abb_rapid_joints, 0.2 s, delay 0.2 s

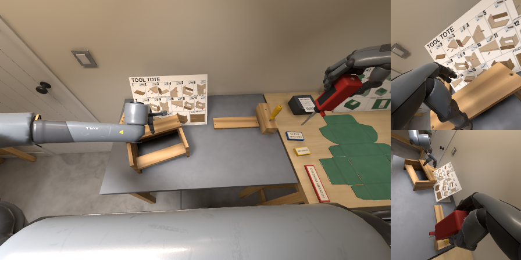R joints -10 69 42 121 102 -93 -25, 419 -420 493, 2 -3 -100, 68 73 -1, 36, tips 10 20 123, 26 72 124, 6 73 124, -14 43 57. L joints 62 67 -98 117 23 -64 110, 543 196 201, 0 1 -100, -95 -30 0, 96, tips 17 11 122, 29 -104 124, 6 -104 125, -18 -104 121. Torso joints 922. Base. Head -2 58. Camera 119 -4 782, 53 -2 -85, -4 -100 0
T_ROB_R: MoveAbsJ [-10.3,69.0,42.2,121.0,102.3,-93.5,-24.9], vmax, fine, tool0;
T_ROB_R: g_MoveTo 36.2;
T_ROB_R: Set_thumb [9.8,19.6,122.6];
T_ROB_R: Set_index [25.8,71.6,124.4];
T_ROB_R: Set_middle [5.6,72.9,124.1];
T_ROB_R: Set_ring [-13.5,42.8,56.8];
T_ROB_L: MoveAbsJ [62.1,66.6,-98.2,117.0,22.8,-63.8,110.2], vmax, fine, tool0;
T_ROB_L: g_MoveTo 96.0;
T_ROB_L: Set_thumb [16.9,10.6,122.3];
T_ROB_L: Set_index [28.8,-103.7,123.9];
T_ROB_L: Set_middle [5.6,-104.3,124.8];
T_ROB_L: Set_ring [-17.8,-104.4,120.8];
Set_torso [921.6];
Set_base [0.0,0.0,0.0];
Set_head [-2.4,57.7];

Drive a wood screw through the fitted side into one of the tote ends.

T_ROB_R: MoveAbsJ [-10.1,69.2,42.1,121.2,102.4,-93.4,-24.5], vmax, fine, tool0;
T_ROB_R: g_MoveTo 21.5;
T_ROB_R: Set_thumb [19.1,61.7,107.5];
T_ROB_R: Set_index [23.9,48.5,117.3];
T_ROB_R: Set_middle [5.6,50.0,113.7];
T_ROB_L: MoveAbsJ [62.0,66.9,-98.2,117.1,22.7,-63.5,110.2], vmax, fine, tool0;
T_ROB_L: Set_thumb [16.8,11.1,122.4];
T_ROB_L: Set_index [28.8,-103.8,123.7];
T_ROB_L: Set_middle [5.6,-104.4,124.4];
T_ROB_L: Set_ring [-17.9,-104.7,120.8];
Set_base [0.0,0.0,5.0];
